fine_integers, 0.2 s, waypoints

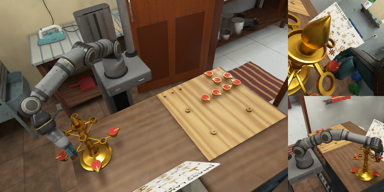R 534 -342 206, 0 0 -100, 94 33 0, 35, tips 12 14 104, 18 62 105, 3 63 105. Base. Camera 1013 -186 830, -66 24 -71, 44 89 -12
53405,-34233,20575,18186,25610,-25,3526,1247,1448,10450,1778,6172,10537,331,6297,10518,0,0,0

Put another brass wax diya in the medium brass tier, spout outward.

53392,-34198,19625,18092,25683,-20,2048,1346,2844,10189,1741,5341,10392,353,5771,10388,-1,-18,0
